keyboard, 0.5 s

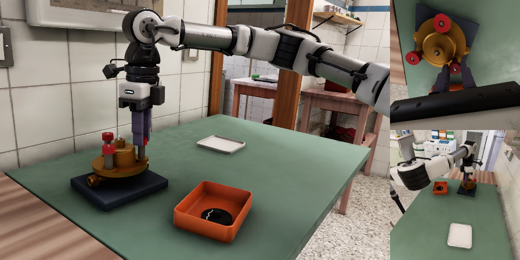R -103 209 620, -1 100 0, 26 0 97, 23. Base. Camera 1183, 2 29 96, 100 -5 0

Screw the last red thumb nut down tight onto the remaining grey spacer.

> e18 x23
